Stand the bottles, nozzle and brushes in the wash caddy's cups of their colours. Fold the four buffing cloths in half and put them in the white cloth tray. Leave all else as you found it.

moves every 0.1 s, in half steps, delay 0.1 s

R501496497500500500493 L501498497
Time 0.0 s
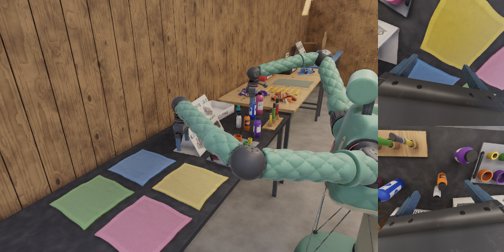C523 R603645668500600500468500405110e728574688 L484652540500600500468500405110e544613429

R499502498500504500500
R496510500500510500480
R488522503500518500500
R482532505500524500487 L503496498
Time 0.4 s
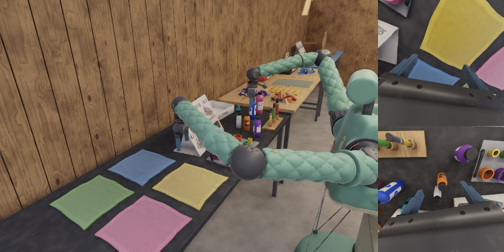C523 R602647668500600500464500407090e727574688 L484652540500600500468500405110e544613429

R478538507500528500500
R478540507501530502493
R482532505501526502500
R485526503500520500500
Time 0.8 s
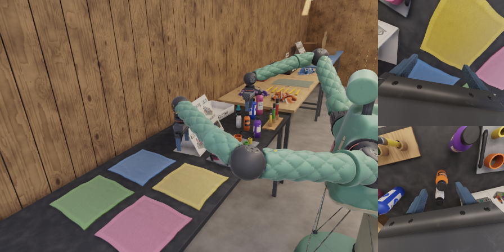C523 R597655670500600500446500416070e721572688 L484652540500600500468500405110e544613429

R491514501500512500500
hold
hold
hold
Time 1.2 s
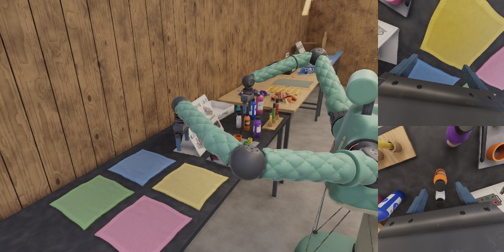C523 R595658671500600500440500420070e718571687 L484652540500600500468500405110e544612429

R503496498
L501498497
R504494495
R504492495
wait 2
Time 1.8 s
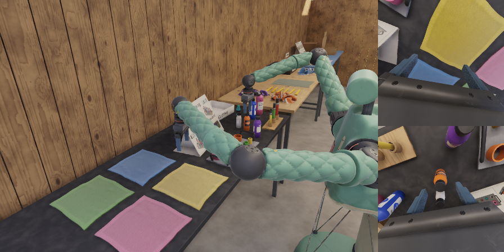C523 R596658670500600500440500420070e718571687 L484652540500600500468500405110e544613429

hold
R502504499
R502512499500500500497
R503522498
R502530496
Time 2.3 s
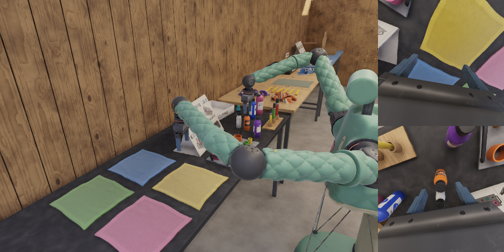C523 R596659671500600500440500420070e718571687 L484652540500600500468500405110e544613429

R501540497
R500546500501500502497
R502550499
R502550499
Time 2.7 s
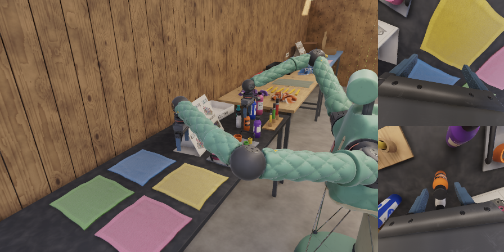C523 R596668671500600500440500420064e716574689 L484652540500600500468500405110e544613429

R502544499
R503536498
R503524498
R502516499500502500497
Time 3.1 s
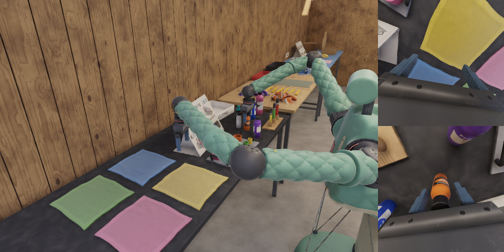C523 R596678671500600500440500420064e713576691 L484652540500600500468500405110e544613429

R502508499
hold
hold
R501494497500500500494
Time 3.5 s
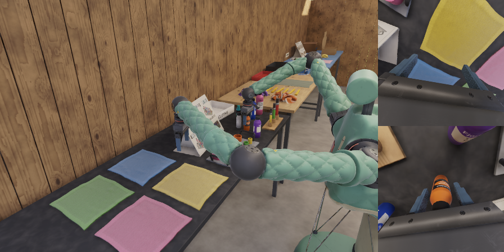C523 R596681671500600500439500421061e712577691 L484652540500600500468500405110e544613429

hold
R502496499500500500494
hold
R502496499501500502494
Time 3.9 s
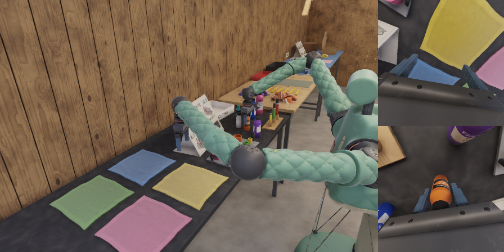C523 R596680671500600500439500421049e712577691 L484652540500600500468500405110e544613429

hold
R502496496502500499494
hold
hold
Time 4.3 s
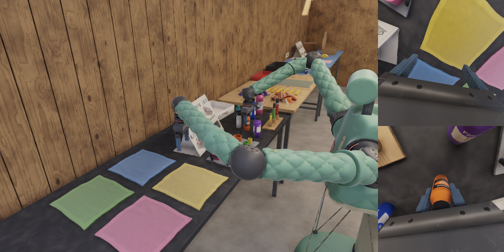C523 R596680671500600500439500421042e712577691 L484652540500600500468500405110e544613429

hold
R502484499500498500494
R502472499
R501454497500500500500
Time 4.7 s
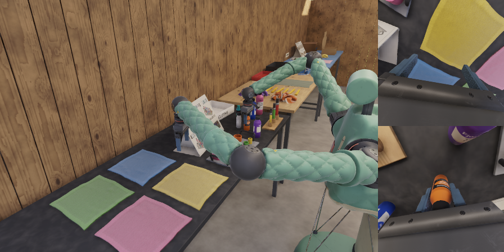C523 R596679671500600500440500420041e712577691 L484652540500600500468500405110e544613429

R502442496
R502426496
R500414493
R491418479
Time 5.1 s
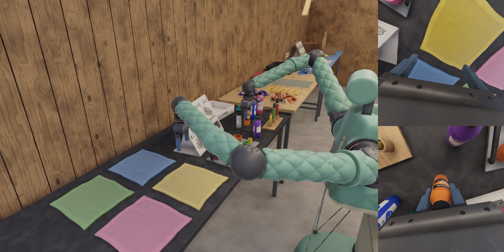C523 R596667671500600500440500420041e716574689 L484652540500600500468500405110e544613429

R480428461
R470454443500500500500
R464474430
R462488422
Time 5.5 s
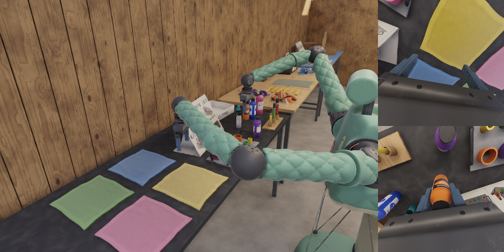C523 R591655662500600500440501420041e713567685 L484652540500600500468500405110e544613429

R461494421
R461496421498500501500
R462496422e424488482
R462496422e422506493
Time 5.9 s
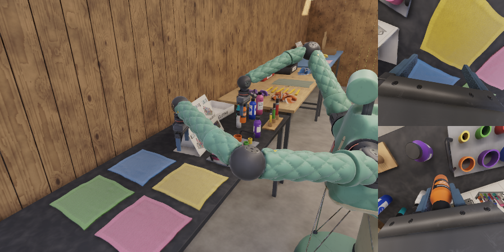C523 R583654646500600500440500420041e701559679 L484652540500600500468500405110e544612429

R461500421e420520502
R461508425e417534508
R464520430e419544514
R475532450e430536509
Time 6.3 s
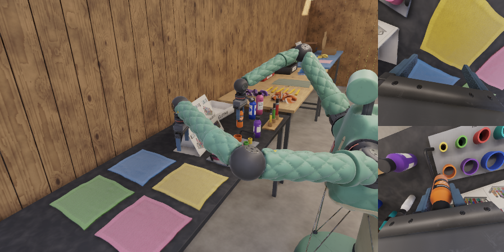C523 R574656631500600500440500420041e687562678 L484652540500600500468500405110e544612429

R487540468
R496536483
R500526493
R501514497
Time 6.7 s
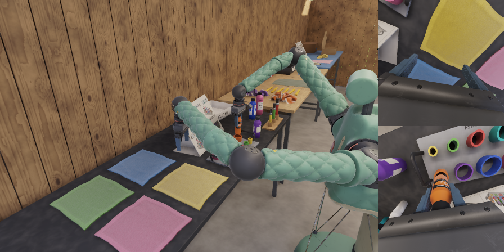C523 R571664625500600500440500420041e679566679 L484652540500600500468500405110e544612429

hold
hold
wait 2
R501500497
R501506497
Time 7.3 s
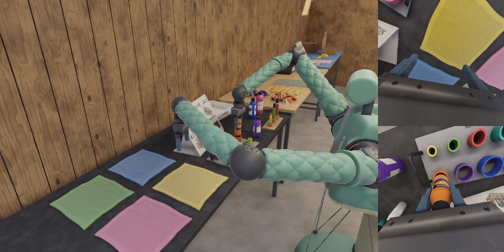C523 R571666625500600500440500420041e678566679 L484652540500600500468500405110e544612429

R502508499
R502508499
R503508498
R503508498
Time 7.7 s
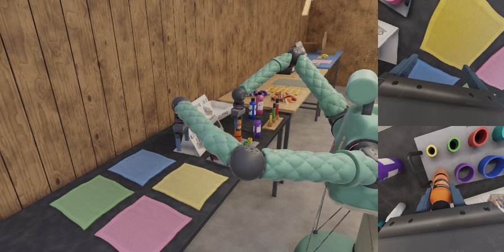C523 R571668625500600500440500420041e677567679 L484652540500600500468500405110e544612429

R502508499
R502508499
R502508499
R502508499
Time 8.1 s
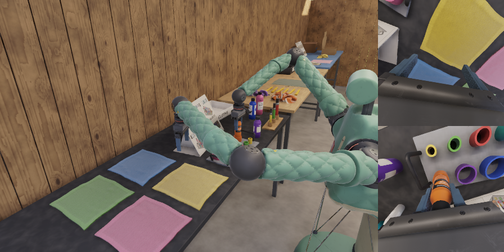C523 R571670625500600500440500420041e676568679 L484652540500600500468500405110e544612429

R501508497
R501506497
R502508499
R502508499
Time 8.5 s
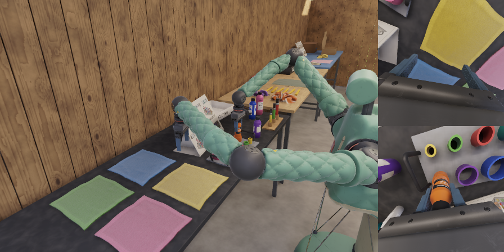C523 R571673625500600500440500420041e675568679 L484652540500600500468500405110e544612429

R502508499
R502506496
R502506496
R502506499
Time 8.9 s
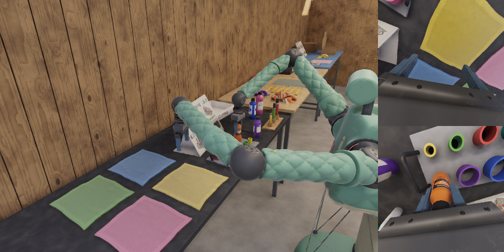C523 R571675625500600500440500420041e674569680 L484652540500600500468500405110e544612429

R502508499
R502508499
R502508499
hold
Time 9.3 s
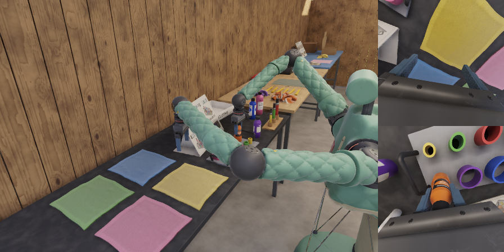C523 R571677625500600500440500420041e673569680 L484652540500600500468500405110e544612429

R502496499
hold
hold
hold
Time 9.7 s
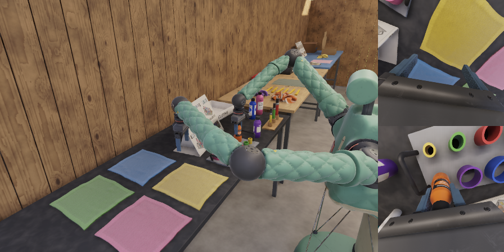C523 R571677625500600500440500420041e673569680 L484652540500600500468500405110e544613429

hold
hold
R501498497500500500521
hold
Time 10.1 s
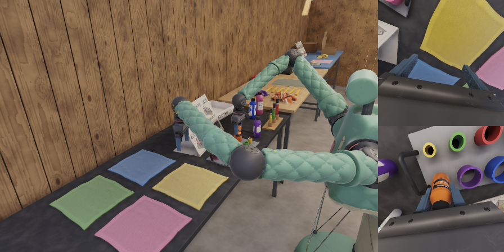C523 R571677625500600500440500420041e673569680 L484652540500600500468500405110e544612429

hold
R502496499
hold
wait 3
R502486499e489512505
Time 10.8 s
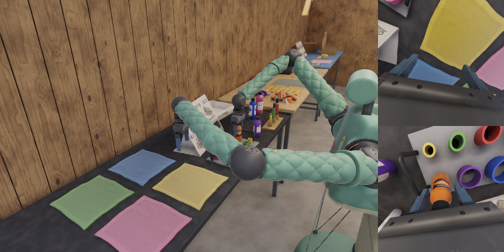C523 R571677625500600500440500420062e673569680 L484652540500600500468500405110e544612429

R502472499e496520512
R502456499e501524516
R503446498e503512508
R502430499e506494498
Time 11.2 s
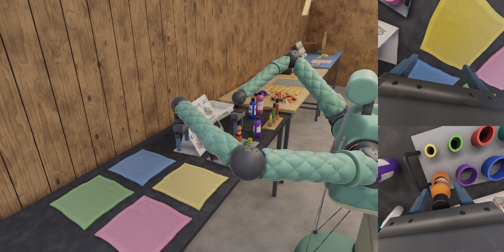C523 R571671625500600500440500420062e675572682 L484652540500600500468500405110e544612429

R502418499e507484493
R507412500
R519418504500500500503
R541438516
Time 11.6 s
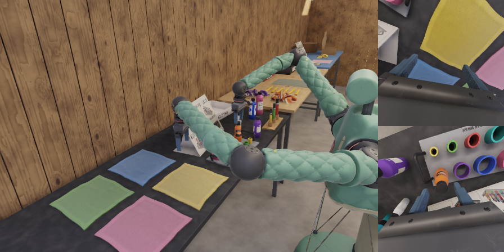C523 R572656625500600500440500420062e681569682 L484652540500600500468500405110e544612429

R563464528500500500505
R575484535
R578492536500500500503
R578498536e566542532
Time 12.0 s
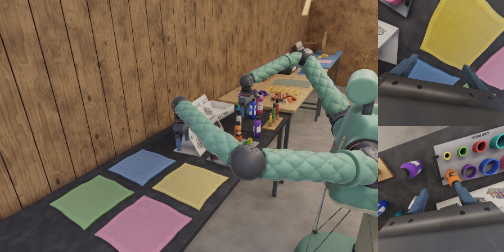C523 R584649631499600499440499420070e695570686 L484651540500600500468500405110e544612429

R579498535e567550533
R577504534e564552530
R572512530e558552527
R557536523e536552522
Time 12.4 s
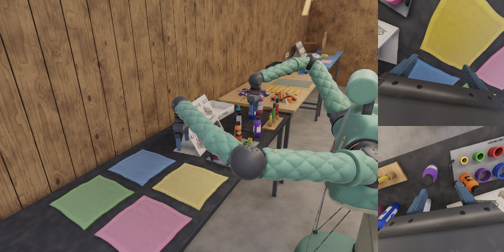C523 R600650639499600499440499420070e713580693 L484651540500600500468500405110e544612429

R538560514e512544518
R516578506e490534514
R506580501e475522509
R502570499502500499500e472514508
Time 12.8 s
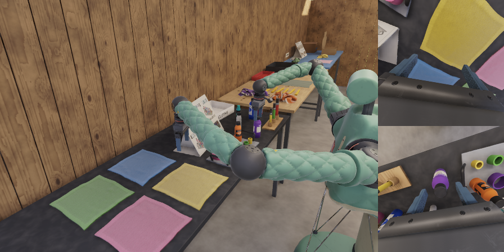C523 R607663642500600499440499420070e720591698 L484652540500600500468500405110e544613429

R503556498
R502542496
R503528498
R502512499
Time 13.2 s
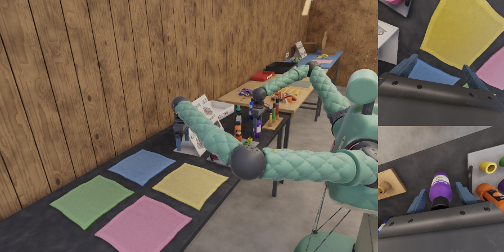C523 R607675642500600500440500420070e717594699 L484652540500600500468500405110e544612429

R502502499
hold
R502496496500500500494
hold
hold
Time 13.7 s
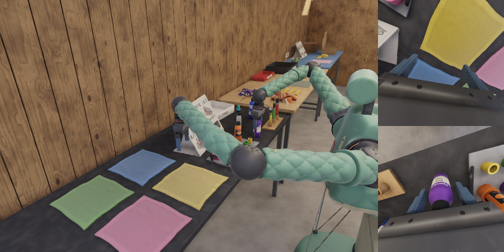C523 R607676642500600500440500420070e717595699 L484652540500600500468500405110e544612429

hold
R502498499500500500494
hold
R501496497500500500494
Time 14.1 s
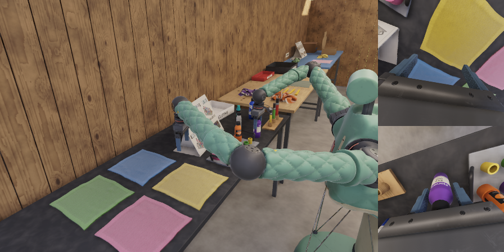C523 R607676642500600500440500420058e717595699 L484652540500600500468500405110e544612429

R501496497
R501496497500500500494
hold
R502498499500500500494
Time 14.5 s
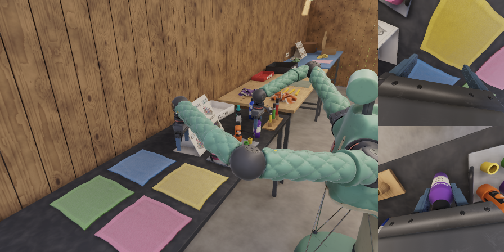C523 R607676642500600500440500420048e717594699 L484652540500600500468500405110e544612429

hold
hold
hold
R501486497
R501472497
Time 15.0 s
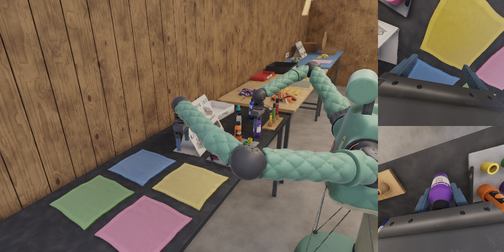C523 R607676642500600499440500420047e717595699 L484652540500600500468500405110e544612429

R501454497
R502440496
R502426496e499480491
R498418494e495474489
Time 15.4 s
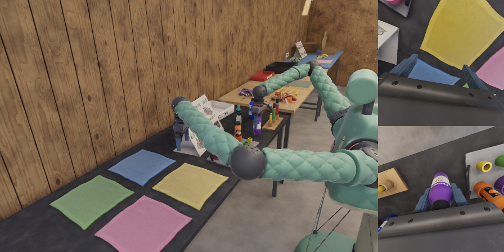C523 R607669642500600500440500420047e718592698 L484652540500600500468500405110e544612429

R489420479e475456480
R477432460e457440473
R467454441e434432468
R460476431e422436467
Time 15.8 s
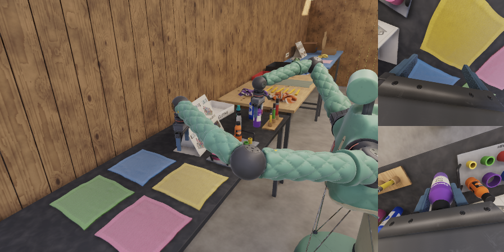C523 R604654638500600500440500420047e716584695 L484651540500600500468500405110e544613429

R458490427501500502500e415440464
R457496426e413446461
R458496424e412450459
R456496424e408454457
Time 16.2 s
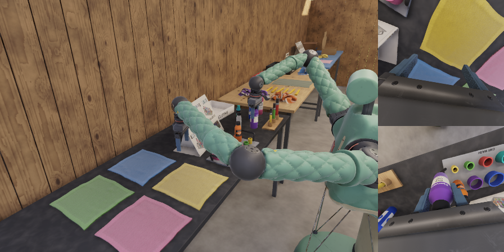C523 R596651624500600501440501420047e702572688 L484652540500600500468500405110e544612429

R452496426e407460455
R447498432
R439496442e405484464
R432496453e402512480
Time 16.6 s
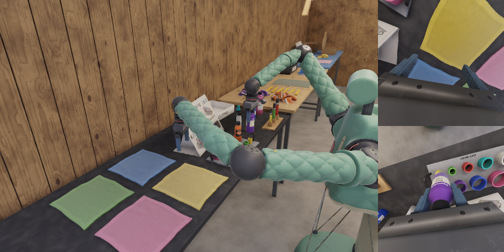C523 R585651609500600501440501420047e686562678 L484652540500600500468500405110e544613429

R425500472e402534492
R421502492e408550502
R427508516e427546504
R435518532e444536502
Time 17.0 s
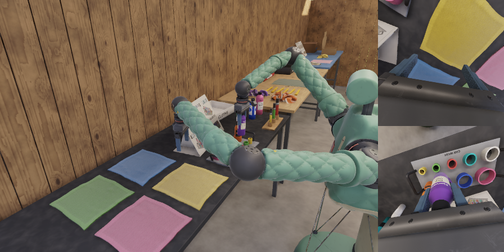C523 R570652602500600500440501420047e669566676 L484652540500600500468500405110e544612429

R457530530e457528499
R477540520e464526499
R493538507e471522500
R498528501
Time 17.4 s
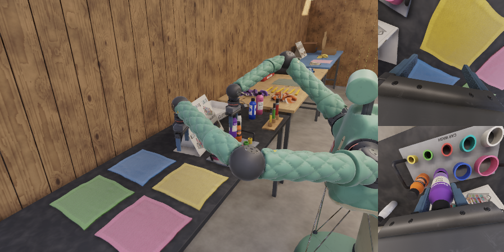C523 R560658608500600500440500420047e662572677 L484652540500600500468500405110e544612429

R502512499
hold
hold
hold
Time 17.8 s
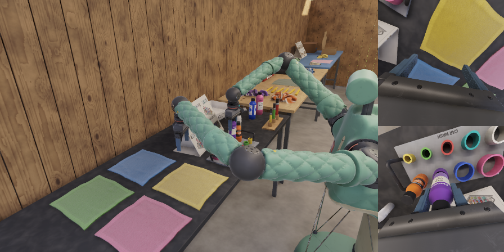C523 R559662608500600500440500420047e661573677 L484652539500600500468500405110e544612429

hold
hold
R501498502
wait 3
R502498499
R502502499
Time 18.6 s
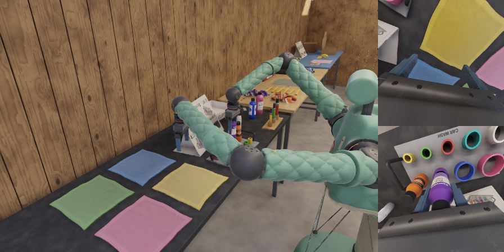C523 R559663609500600500440500420047e661573677 L484652540500600500468500405110e544612429

R502506499
R502508499
R502508499
R502508499
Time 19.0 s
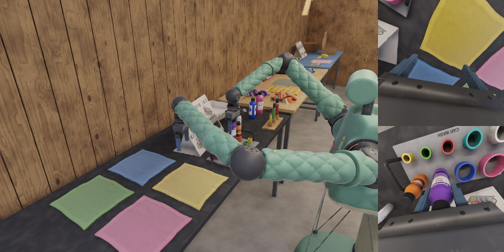C523 R559665609500600500440500420047e660574677 L484652540500600500468500405110e544612429

R502508499
R502508499
R502506499
R502506499
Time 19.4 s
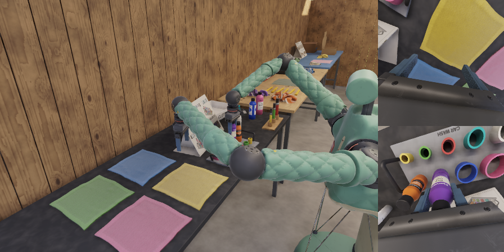C523 R559667609500600500440500420047e659575677 L484652540500600500468500405110e544612429

R502508499
R502508499
R502506499
R502506499
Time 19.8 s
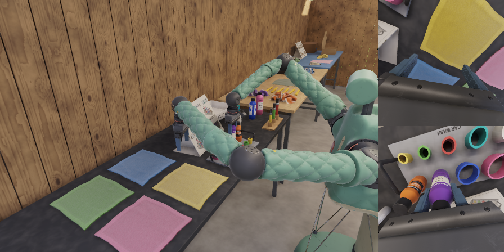C523 R559670609500600500440500420047e659575678 L484652540500600500468500405110e544612429

R502508499
R502508499
R502508499
R502508499
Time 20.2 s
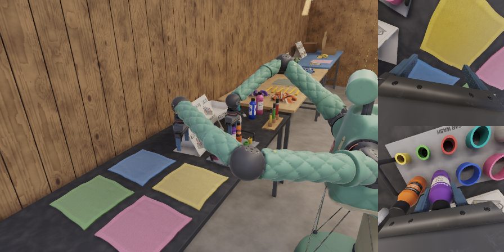C523 R559672609500600500440500420047e658576678 L484652540500600500468500405110e544612429

R502508499
R502504499
hold
R502496499
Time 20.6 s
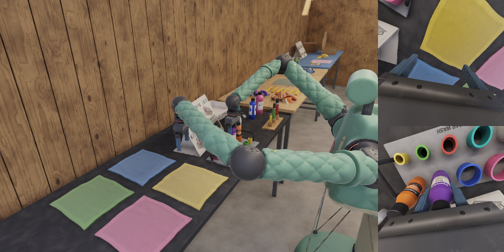C523 R559673609500600500440500420047e657576678 L484651539500600500468500405110e544612429

hold
hold
hold
hold
hold
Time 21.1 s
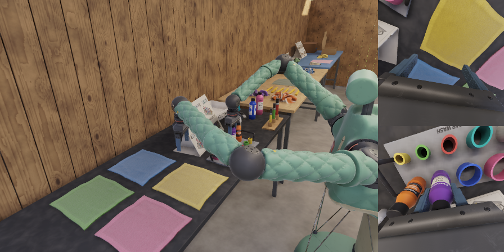C523 R559673609500600500440500420047e657576677 L484652540500600500468500405110e544612429

R502498499500500500513
hold
hold
hold
hold
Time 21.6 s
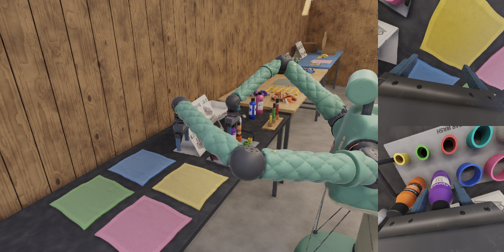C523 R559673609500600500440500420060e657576678 L484652540500600500468500405110e544612429

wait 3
R502482499
R502466499
R502446499
R504432500
R502414499e506482491
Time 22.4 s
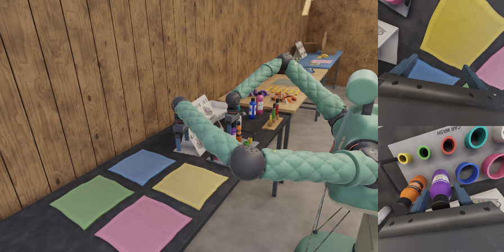C523 R559668609500600500440500420060e659574677 L484652540500600500468500405110e544612429

R504402502e511480491
R511404517e521484499
R522416538e535494511
R536448563e546512527
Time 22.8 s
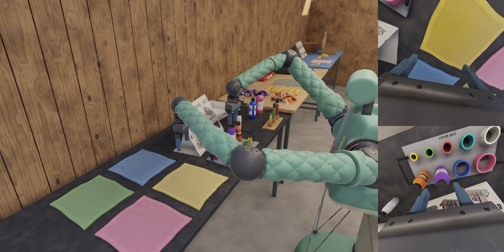C523 R560649610500600500440500420060e666569676 L484652539500600500468500405110e544612429

R545476585500500500503e557528540
R548496593e559536543
R550498592502500499505e558540541
R550498592e558542539
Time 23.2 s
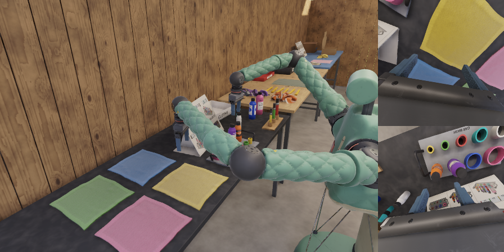C523 R568643626499600500440500420063e680573684 L484652540500600500468500405110e544612429

R549496590502500499503e559542536
R549496590e558544534
R550496592500500500503
R547496588
